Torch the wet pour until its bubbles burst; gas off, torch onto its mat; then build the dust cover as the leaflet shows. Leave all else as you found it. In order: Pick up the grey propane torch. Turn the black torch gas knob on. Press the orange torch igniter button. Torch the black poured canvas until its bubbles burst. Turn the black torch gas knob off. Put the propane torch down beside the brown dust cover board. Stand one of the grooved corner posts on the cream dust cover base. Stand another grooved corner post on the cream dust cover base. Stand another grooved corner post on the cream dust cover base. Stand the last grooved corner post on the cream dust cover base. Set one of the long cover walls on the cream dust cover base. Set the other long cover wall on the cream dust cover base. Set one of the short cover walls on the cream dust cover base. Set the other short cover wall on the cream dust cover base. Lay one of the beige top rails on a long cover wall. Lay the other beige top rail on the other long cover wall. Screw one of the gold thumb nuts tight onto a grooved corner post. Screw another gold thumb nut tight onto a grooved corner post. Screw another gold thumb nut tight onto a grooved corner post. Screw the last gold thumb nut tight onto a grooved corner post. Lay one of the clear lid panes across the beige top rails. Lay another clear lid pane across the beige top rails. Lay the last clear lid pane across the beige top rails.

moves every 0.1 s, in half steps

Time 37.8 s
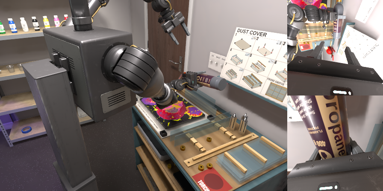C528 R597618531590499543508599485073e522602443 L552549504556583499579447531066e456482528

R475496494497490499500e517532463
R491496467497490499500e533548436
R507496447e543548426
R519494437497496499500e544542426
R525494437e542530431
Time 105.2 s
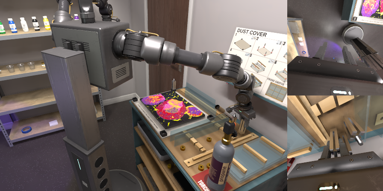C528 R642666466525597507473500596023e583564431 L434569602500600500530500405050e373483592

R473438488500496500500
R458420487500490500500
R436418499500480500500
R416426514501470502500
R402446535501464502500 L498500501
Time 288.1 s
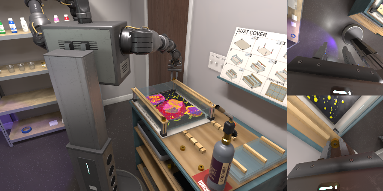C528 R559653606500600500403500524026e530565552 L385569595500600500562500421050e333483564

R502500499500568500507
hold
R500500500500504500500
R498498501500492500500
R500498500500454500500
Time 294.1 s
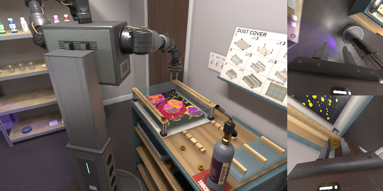C528 R559653606500600500403500523033e531564551 L385569595500600500562500421050e333483564

R500498500500388500500
R502498499500386500500
R500494500500386500500e512484498
R500486500500386500500e506490500
R498482501500384500500e506488500
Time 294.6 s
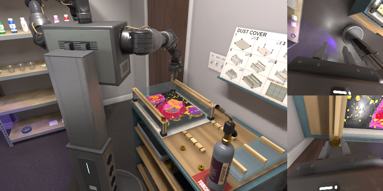C528 R559651606500600500432500427033e537558550 L385569595500600500562500421050e333483564

R500482500500384500500e508484499
R500490500500386500500e503494501
R499496498498386501500e496498501
R499500498498386501500e497498499
R500500500500386500500e500502500
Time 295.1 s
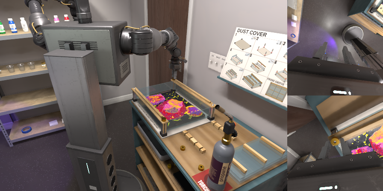C528 R559649606500600499529499404033e538555550 L385569594500600500562500421050e333483564

R500500500500386500500e499502498
R500500500500386500500e500500500
R500500500500384500500e502498499
R500500500500384500500e500500500
R500506500501386502500e498506501
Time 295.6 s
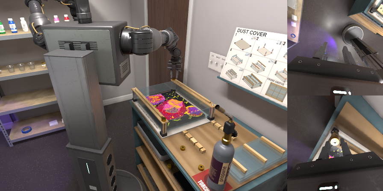C528 R559649606500600500597499477033e538556550 L385569594500600500562500421050e333483564

R500514500501386502500e496514499
R499518498500384500500e494516502
R500516500500384500500e494510502
R500508500500384500500e496506501
R500504500500394500483e498502501
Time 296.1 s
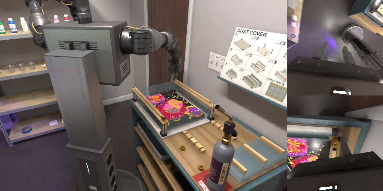C528 R559653606500600500569500572033e536558550 L385569595500600500562500421050e333483564

R500500500500432500500
hold
R500498500500496500500
R500498500500508500500
R500498500500546500500
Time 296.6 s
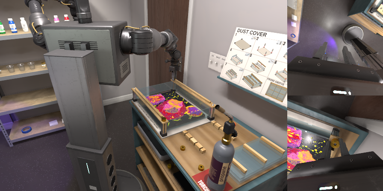C528 R559653606500600500557500582026e537558550 L385569595500600500562500421050e333483564

R500498500500586500500e477528506
R500498500500608500500
R500500500501612497500
R500500500501610497500
R500498500500610500500e492506501
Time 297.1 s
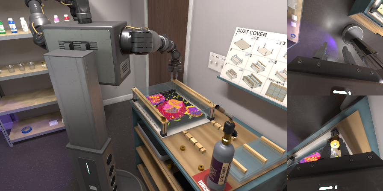C528 R559653606500600500600500499026e529565552 L385569595500600500562500421050e333483564

R500498500500610500500e504496499
R500500500500612500500e506496498
R500500500500612500500e504498499
R500498500500612500500e500500500
R500500500500612500500e496504501
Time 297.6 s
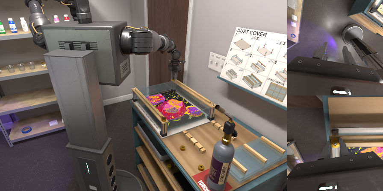C528 R559653606500600500551500414026e530565552 L385569595500600500562500421050e333483564

R500500500500606500500e499500503
R500498500499584498500
R500498500500558500500e502498499
R500498500500546500500e506494500
R500498500500542500500
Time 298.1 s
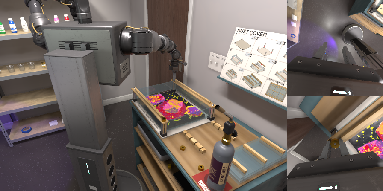C528 R559653606500600500491500400026e530565552 L385569595500600500562500421050e333484564

R500498500500542500500
R500498500500542500500e502498499
R500498500500544500500
R500498500500544500500
R500498500500546500500e502498499
